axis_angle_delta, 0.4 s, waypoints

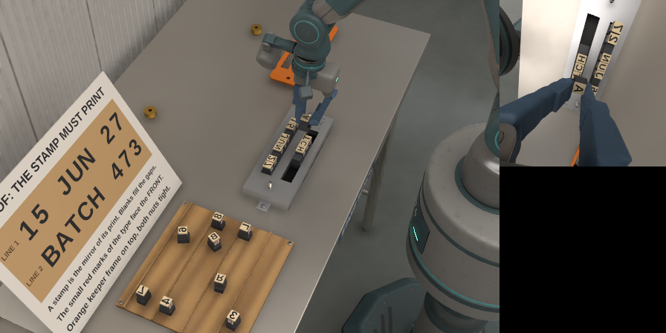R 430 -132 98, 2 1 -100, 95 -32 2, 17. Base. Camera 446 913 1129, 6 -65 -76, -100 -10 0

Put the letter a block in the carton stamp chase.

position: -0.5 -2.2 -3.3; rotation: -0.80 0.32 -0.51 0.8; gripper: 1.2
base: 0.0 0.0 0.0
